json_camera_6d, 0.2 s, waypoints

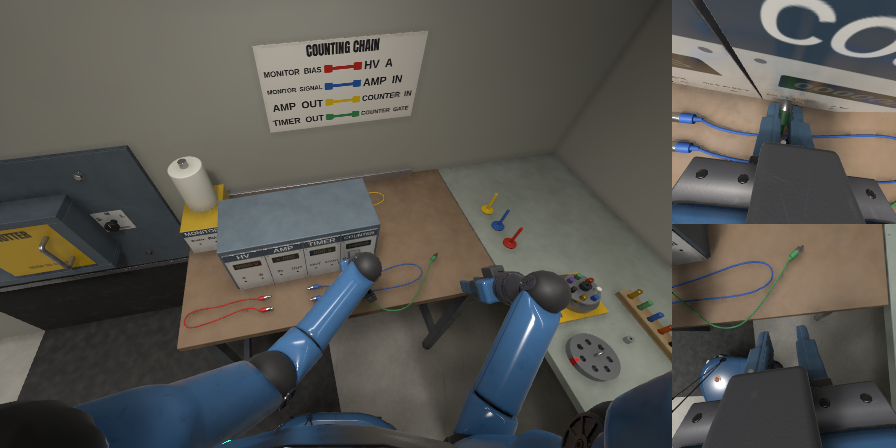R 345 153 749, -14 14 98, 97 -20 16, 28. L 48 131 932, -11 12 99, 98 -18 13, 13. Base. Head 0 52. Camera 876, -1 -62 -79
{"right": {"position": [0.345, 0.153, 0.749], "rotation": [-0.221, -0.969, 0.111, 0.966, -0.202, 0.163], "gripper": 0.028}, "left": {"position": [0.048, 0.131, 0.932], "rotation": [-0.192, -0.977, 0.096, 0.975, -0.179, 0.130], "gripper": 0.013}, "base": [0.000, 0.000, 0.000], "head": [-0.001, 0.909]}

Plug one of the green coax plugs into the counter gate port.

{"right": {"position": [0.345, 0.154, 0.748], "rotation": [-0.221, -0.969, 0.110, 0.966, -0.202, 0.163], "gripper": 0.028}, "left": {"position": [0.048, 0.132, 0.932], "rotation": [-0.192, -0.978, 0.086, 0.975, -0.180, 0.129], "gripper": 0.026}, "base": [0.000, 0.000, 0.000], "head": [0.005, 0.924]}
